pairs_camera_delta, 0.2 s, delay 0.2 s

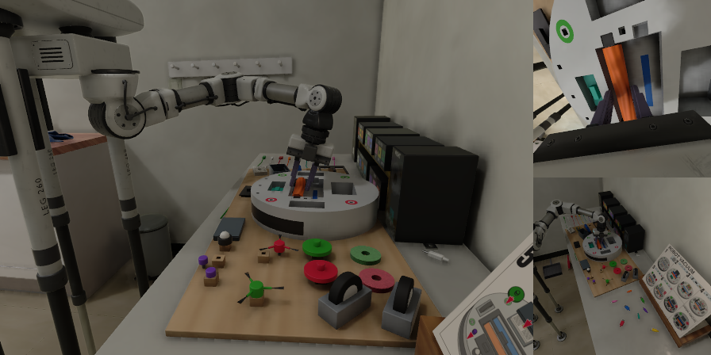R 90 17 798, -22 92 33, 96 27 -9, 32. Base. Camera 339, -2 -96 -29

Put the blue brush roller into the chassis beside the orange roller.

position x=+5 y=-35 z=+19 rotation rx=-0.5 ry=+0.3 rz=-1.9 | base forward=+0 left=+0 turn_left=+0.0
